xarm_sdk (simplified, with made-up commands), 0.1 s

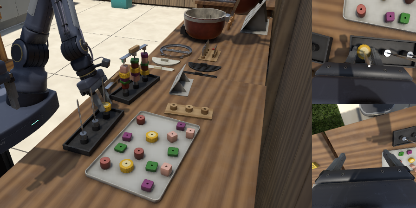R 422 -201 252, 0 0 -100, 0 100 0, 110. L 421 189 63, 41 6 -91, 15 -99 0, 39. Base. Camera 1011 -494 627, -41 74 -54, 88 48 0
right.set_servo_cartesian([421.7, -200.9, 252.4, 180.0, -0.1, 180.0])
right.set_gripper_position(850)
left.set_servo_cartesian([421.4, 189.0, 62.7, 179.9, -24.7, 8.4])
left.set_gripper_position(301)
base.move(0.0, 0.0, 0.0)

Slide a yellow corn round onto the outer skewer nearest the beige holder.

right.set_servo_cartesian([421.8, -200.9, 252.3, 180.0, 0.0, 180.0])
left.set_servo_cartesian([421.4, 188.6, 63.1, 179.9, -24.7, 8.3])
left.set_gripper_position(395)
base.move(-0.2, 0.0, 0.0)
